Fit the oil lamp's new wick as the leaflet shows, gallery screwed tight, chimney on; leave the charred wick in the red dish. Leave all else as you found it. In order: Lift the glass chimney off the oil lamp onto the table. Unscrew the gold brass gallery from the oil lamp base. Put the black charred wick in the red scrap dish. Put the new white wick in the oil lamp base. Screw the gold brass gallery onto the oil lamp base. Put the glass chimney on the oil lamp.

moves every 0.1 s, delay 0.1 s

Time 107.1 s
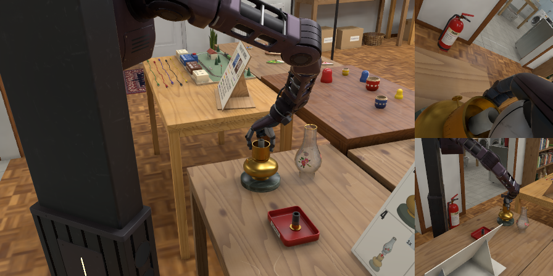C526 R538637515500600499412501547051t513506604i520571605m505570605r491535547l482535543e554544463

R499499498501558500500
R499498499501559500500
R498498499501559500500e502492506
R499499498500558500500t500513500i500491500r500501500
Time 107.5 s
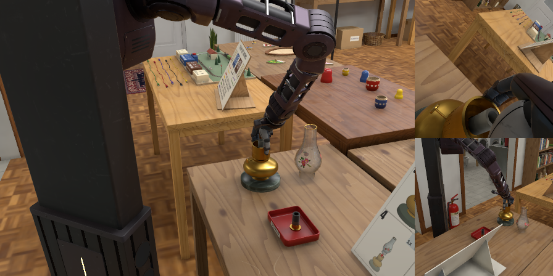C526 R539637515500600500473500596051t514506604i520571605m505570605r491536547l482535542e558538457

R498499498499558500500
R498499498499558499500e491518512
R498499498499545499500
R498499498500525499500
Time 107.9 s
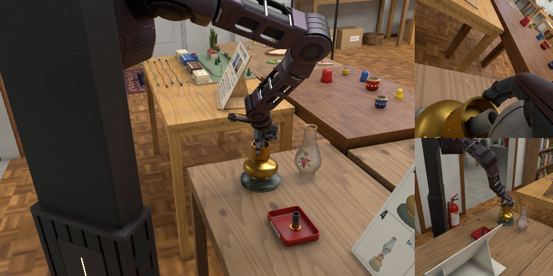C526 R539637514499600500550500586051t513506605i521570605m506569605r492536547l482535542e556542460

hold
hold
hold
Rt500507500i499496500m500496500
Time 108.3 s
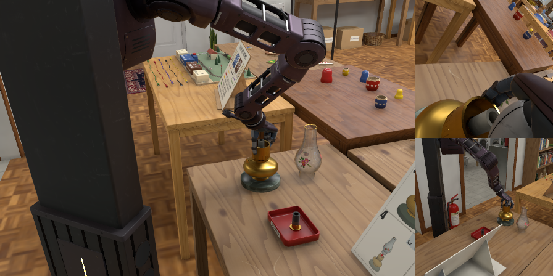C526 R539637514500600500569500573051t513506605i521570606m506570605r492536547l482535542e554545461

Rt499500500i500499500m500499500
Rt500498500i500502500m500502500
Rt500496500i500504500m500504500
Rt500495500i500504500m500504500
Rt500498500
Ri500503500m500504500r500500501l500499502
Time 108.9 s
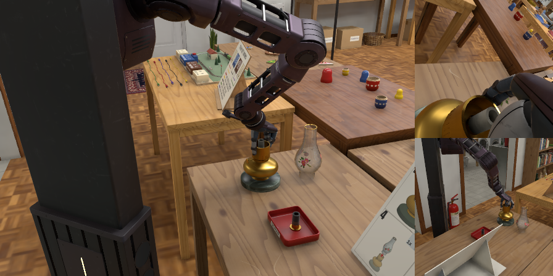C526 R539637514500600500568500573060t513502605i521575606m506574606r492536547l482535542e554545461

Ri499502500r500498505
Rr500499504l500499505
Rr500498505l500499503
R499500500500493500500r500499504
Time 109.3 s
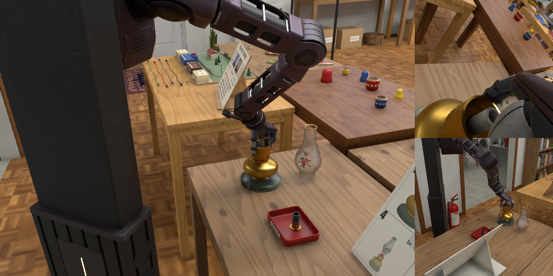C526 R539637514500600500568500573063t513502605i520577606m506578606r492535551l482533546e554545461

R499500500500480500500t500499500r500499503l501500501
R499499501500464500500l501500501e508485492
R499499501500450500500r500500501
R499499501500442500500r500500501l500500501
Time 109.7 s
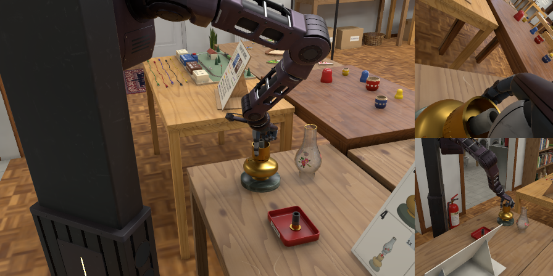C526 R539637514500600500540500592064t513501605i520577606m506578606r492534554l482533548e556542459

R499499500500440500500l500500501
R498499500500439500500l500500501
R499499499499439500500l500500502
R500500498499439500500
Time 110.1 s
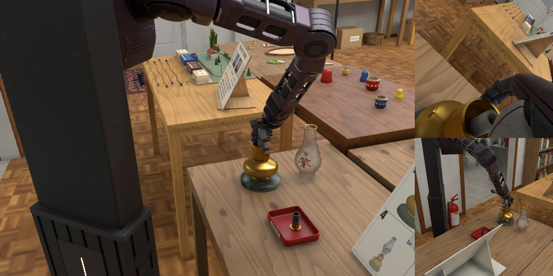C526 R538637515501600501460500592064t513501605i520577606m506578606r492534555l482533549e558539456

R500500499499439500500
R498500500500439501500
R498499501500439501500
R498499501500440500500
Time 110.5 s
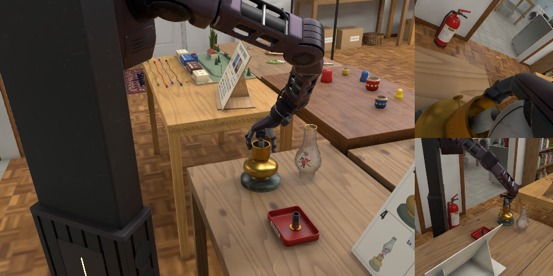C526 R539637514500600500405500532064t513501605i520577606m506578606r492534555l482533550e554544463

R498499501500439499500
R497500500499439499500
R497500501499439500500
R498500500499439500500e476498538
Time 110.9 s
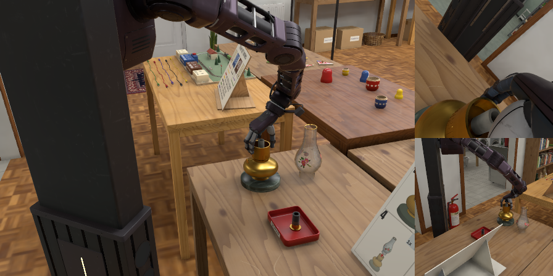C526 R539637514500600501412500453064t513501605i520577606m506578606r492534555l482533550e546548479

R498499501500439499500
R498499500500439499500
R498499500500438499500
R498500499500439499500
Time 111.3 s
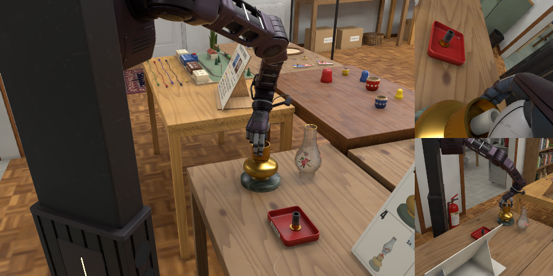C526 R539637514500600500476500403064t513501605i520577606m506578606r492534555l482533550e538546491

R498499500500439499500
R498499500499439500500
R498499500499440500500
R498500499500452500500
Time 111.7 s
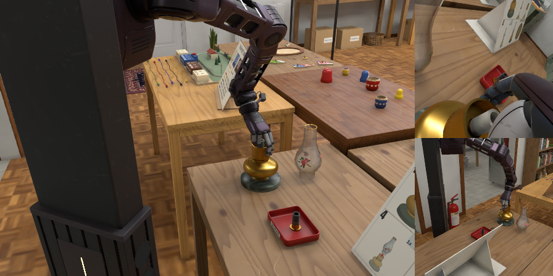C526 R539637514500600500547500412064t513501605i520577606m506578606r492534555l482533550e537541496

R498500499501474500500
hold
hold
hold
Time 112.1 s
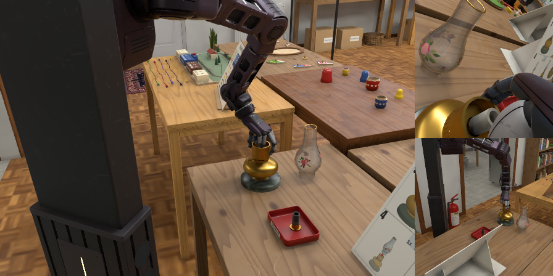C526 R539637514500600500580500440064t513501605i520577606m506578606r492534555l482533550e538537497

Rt500503500i500496500m499496500
R498499500
Rt500503500i500496500m500495500
Rt500503500i500496500m500495500
Rt500503500i500496500m500495500
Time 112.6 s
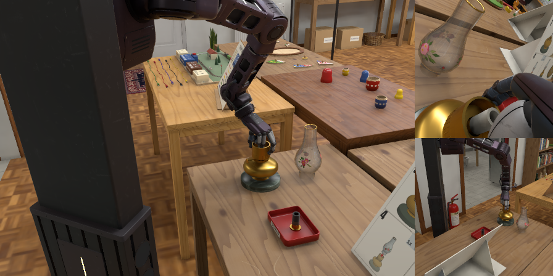C526 R539637514500600500580500440058t513503605i520573606m505574606r492534555l482533550e538537497

Rt500503500i500501500m500495500
Rt500499500i499500500m500499500
Rt500504500i499497500m500497499l500500499
Rt500510500i500494500m500495499r500500498l500500498
Rt500514499i500493499m500493498l501500498
R499500500500512499500t500512499r500500497l501500498
R499500500500533499500t501513499i499493499m500492498l501501498
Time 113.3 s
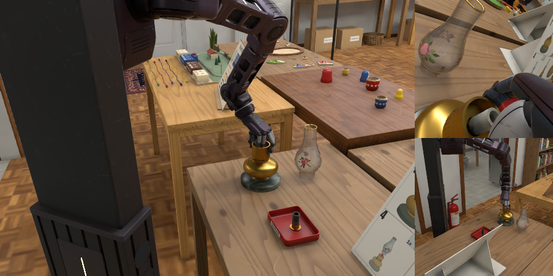C526 R539637514500600500580500440052t513506605i520571605m505570605r492534554l482533549e538537497

R499499500500551500500i499493500m500492499r500500498
R499499500500557500500r500500498l500500498
R500499500500558500500r500500498l500500498
R500499500500558500500
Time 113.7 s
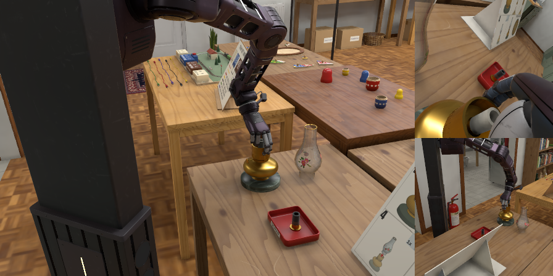C526 R538637514500600500534500406052t512506605i520571605m505570605r492534551l482534546e537542495

R500499500500559500500t503513500r500500498l500500498
R500499500500559500500e505506488
R500499500500558500500
R500499500500558500500r500501499l500501499
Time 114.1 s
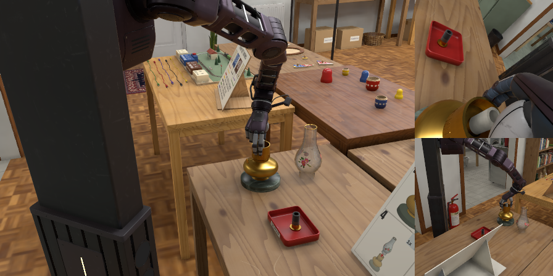C526 R538637514500600500455500411052t512506605i520571605m505570605r492534549l482534544e538547491

R501499499500558500500
R501499499500559500500
R501499499500558500500
R501499498500558500500t503513499r499501499
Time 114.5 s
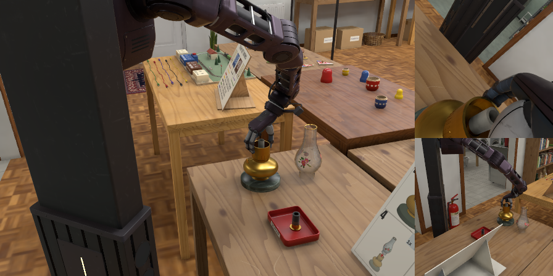C526 R538637514500600500405500469051t512507605i520571605m505570606r492534548l482535543e546547480

R500499498501558500500e522488456
R500499498501559500500
R500499498500559500500
R500499498500559500500
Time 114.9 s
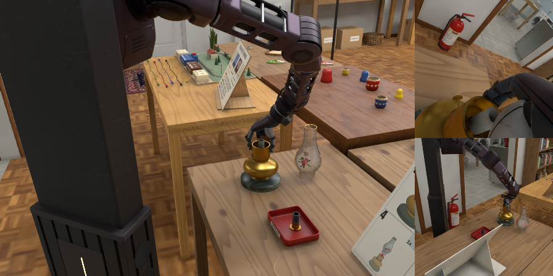C526 R538637515500600500412500547051t513507605i520571605m505570606r491535547l482535543e554543464

R499499498500558500500
R498499498501558500500
R498499498501559499500
R498499498500558499500
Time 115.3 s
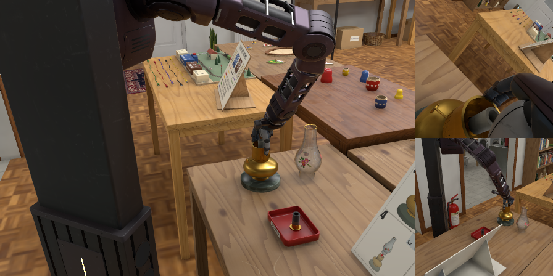C526 R539637514500600500463500593051t514507605i520571605m505570606r491535547l482535543e557539456

R498499498499559500500e495512505
R498499499500559500500t500513499r500501499
R498499499500546499500
R498499498500525499500
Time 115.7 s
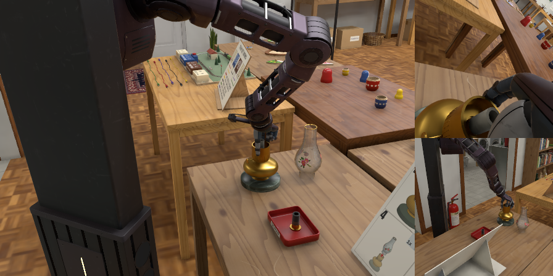C526 R539637514499600500550500586051t514506605i520571605m505570606r491535547l482535543e555544457

hold
R498499499
hold
Rt499510500i499495500m500494499
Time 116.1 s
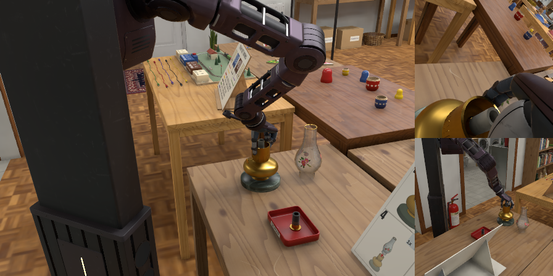C526 R539637514500600500568500573051t514506605i520571605m505570606r491536547l482535543e554547458

Rt500503500i500498500m500498500
Rt500499500i500501500m500501500
Rt500497500i500503500m500503500
Rt500495500i500505500m500505500
Rt499495500i500505500m500507500r500499503l500500501
Rt499498500i500503500m500505500l500498505
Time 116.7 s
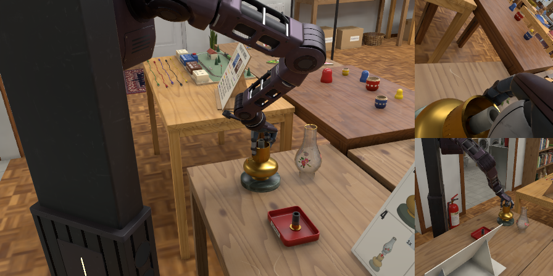C526 R539637514500600500568500573060t514502605i520576606m505574606r491536547l482535543e554547458

R499499501r500498506l500499504
Rl500500502
Rr500500503l501500501
R499500500500498500500m500499500r500500502l501500501
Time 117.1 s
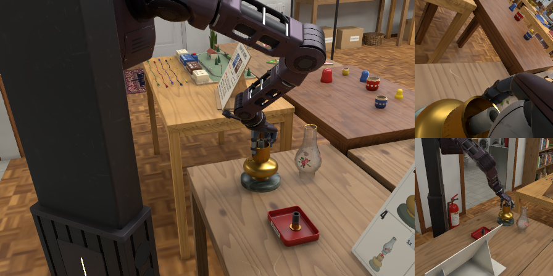C526 R539637514500600500568500573064t513501605i520578606m506578606r491534553l481534547e554547458

R499500500500486500500r500500502
R499500500500472500500l500500501e507487494
R500499500500457500500r500500501l500500501
R500499501500446500500l500500501
